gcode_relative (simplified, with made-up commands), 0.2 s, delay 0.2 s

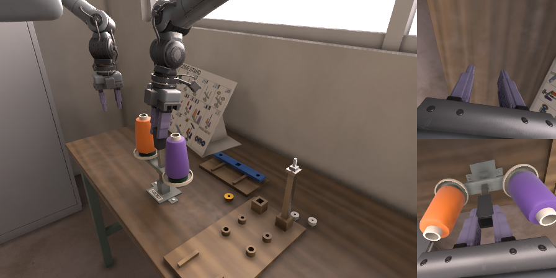R 287 14 207, -21 -1 -98, 4 -100 0, 24. L 283 382 171, 0 0 -100, 99 -13 0, 42. Base. Camera -9 -592 528, 54 70 -46, 80 -61 1

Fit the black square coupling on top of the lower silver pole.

T1 G91 G1 X-0.1 Y0.1 Z-8.2 A0.0 B0.0 C0.0 S0.2
